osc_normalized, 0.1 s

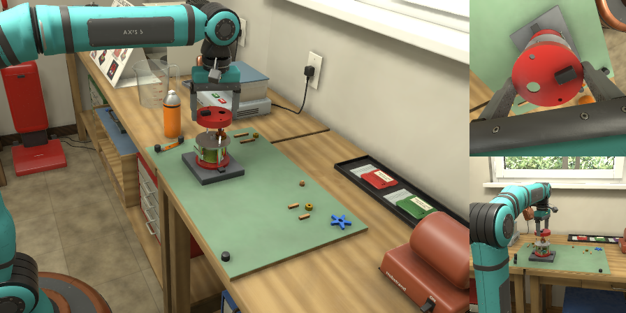R 568 -218 171, 0 0 -100, -83 56 1, 91. Camera -95 -883 621, 64 57 -52, 69 -72 6

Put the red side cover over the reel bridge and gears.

[-0.001, 0.000, -0.027, 0.000, 0.000, 0.000, -0.48]
